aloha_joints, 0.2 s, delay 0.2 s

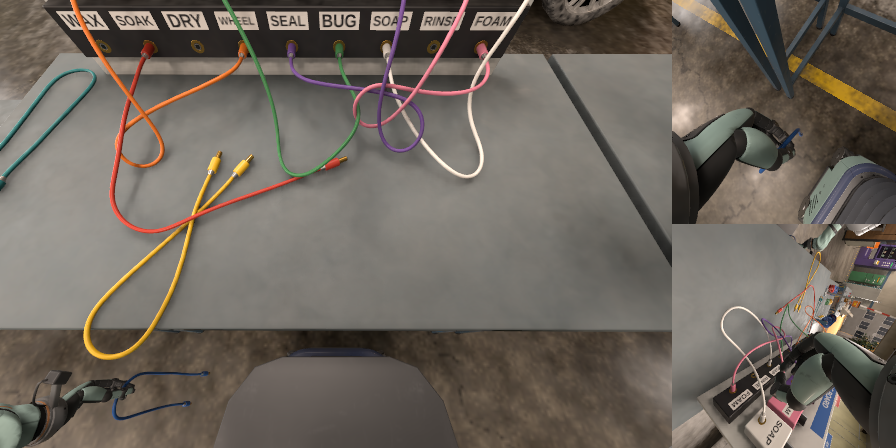R joints 110 115 -62 117 150 -69 -74, 496 -305 1076, 80 -1 -59, -18 95 -27, 0, tips 15 32 90, 16 48 92, 5 37 62. L joints -45 47 15 116 77 -58 84, 151 433 556, -1 -68 -73, -24 -71 66, 0, tips 13 -39 102, 18 -45 101, 4 -34 91. Torso joints 105. Base. Head 0 45. Camera 235 0 1179, 44 0 -90, 0 -100 0
[-0.793, 0.819, 0.262, 2.031, 1.344, -1.006, 1.469, 0.00, 0.013, -0.039, 0.102, 0.018, -0.045, 0.101, 0.004, -0.034, 0.091, 1.929, 2.014, -1.082, 2.047, 2.622, -1.209, -1.295, 0.00, 0.015, 0.032, 0.090, 0.016, 0.048, 0.092, 0.005, 0.037, 0.062, 0.105, 0.000, 0.000, 0.000, 0.000, 0.785]

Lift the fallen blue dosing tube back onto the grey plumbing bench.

[-0.793, 0.819, 0.262, 2.031, 1.343, -1.005, 1.470, 0.00, 0.016, -0.048, 0.097, 0.017, -0.038, 0.097, 0.004, -0.032, 0.089, 1.929, 2.014, -1.082, 2.047, 2.622, -1.209, -1.295, 0.00, 0.015, 0.031, 0.090, 0.016, 0.048, 0.092, 0.005, 0.037, 0.063, 0.105, 0.000, 0.000, 0.000, 0.000, 0.785]
